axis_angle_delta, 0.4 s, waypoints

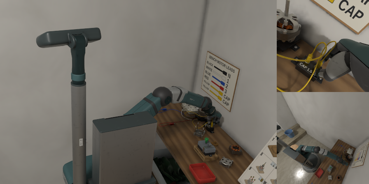R 214 -750 43, 20 -7 -98, -8 -100 6, 7, tips 15 31 124, 16 63 125, 6 43 70. Base. Camera -993 433 943, 81 -43 -40, -44 -89 7

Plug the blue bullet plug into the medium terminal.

position: -0.6 0.5 3.3; rotation: -0.59 0.74 0.33 0.6; gripper: 1.4; thumb: -0.1 -0.5 0.0; index: -0.1 0.5 0.1; middle: 0.0 0.0 0.2
base: 0.0 0.0 0.0
